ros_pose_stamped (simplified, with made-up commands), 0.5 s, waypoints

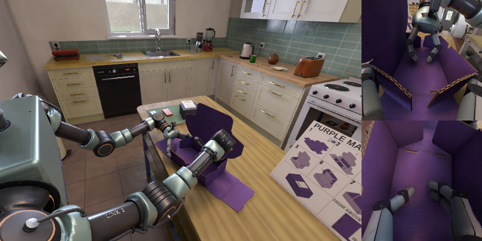R 617 6 873, -4 53 -85, 96 27 12, 28, tips 0 -23 145, 12 21 147, -12 24 147. L 610 90 896, 11 -96 -26, -99 -13 5, 126, tips 0 95 133, 12 -93 136, -12 -88 139. Base. Camera 193 -442 1473, 50 69 -52, 82 -58 3
right_pose: {position: {x: 0.6173, y: 0.0062, z: 0.8728}, orientation: {x: -0.568, y: -0.776, z: -0.209, w: 0.179}}
right_gripper: {position: 0.0282}
right_thumb: {thumb_x: 0.0000, thumb_y: -0.0231, thumb_z: 0.1454}
right_index: {index_x: 0.0115, index_y: 0.0206, index_z: 0.1465}
right_middle: {middle_x: -0.0115, middle_y: 0.0239, middle_z: 0.1469}
left_pose: {position: {x: 0.6097, y: 0.0896, z: 0.8956}, orientation: {x: 0.605, y: -0.513, z: 0.445, w: 0.415}}
left_gripper: {position: 0.1261}
left_thumb: {thumb_x: 0.0000, thumb_y: 0.0950, thumb_z: 0.1331}
left_index: {index_x: 0.0115, index_y: -0.0930, index_z: 0.1364}
left_middle: {middle_x: -0.0115, middle_y: -0.0883, middle_z: 0.1392}
base: {forward: 0.0000, left: 0.0000, turn_left: 0.000}

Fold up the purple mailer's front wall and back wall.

right_pose: {position: {x: 0.6156, y: 0.0078, z: 0.8598}, orientation: {x: -0.570, y: -0.773, z: -0.204, w: 0.187}}
right_gripper: {position: 0.0412}
right_thumb: {thumb_x: 0.0000, thumb_y: -0.0285, thumb_z: 0.1476}
right_index: {index_x: 0.0115, index_y: 0.0212, index_z: 0.1470}
right_middle: {middle_x: -0.0115, middle_y: 0.0374, middle_z: 0.1503}
left_pose: {position: {x: 0.6118, y: 0.0861, z: 0.8939}, orientation: {x: 0.606, y: -0.514, z: 0.444, w: 0.415}}
left_gripper: {position: 0.1260}
left_thumb: {thumb_x: 0.0010, thumb_y: 0.0914, thumb_z: 0.1364}
left_index: {index_x: 0.0115, index_y: -0.0865, index_z: 0.1410}
left_middle: {middle_x: -0.0115, middle_y: -0.0619, middle_z: 0.1508}
